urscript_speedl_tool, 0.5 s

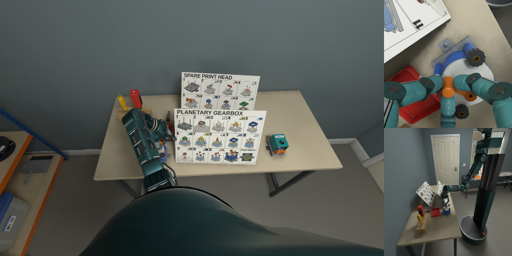R -151 735 417, 0 100 0, -90 0 -44, 16, tips 0 -16 153, 14 8 153, -14 8 152. Base. Camera 861, 0 82 57, 100 0 0

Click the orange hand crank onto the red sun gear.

speedl(in_tool([0.019, 0.006, 0.000, 0.00, -0.01, -0.14]), a=5)
rq_move(227)
set_thumb([0.000, 0.000, 0.000])
set_index([0.000, 0.000, 0.000])
set_middle([0.000, 0.000, 0.000])
set_base([0.000, 0.000, 0.000])
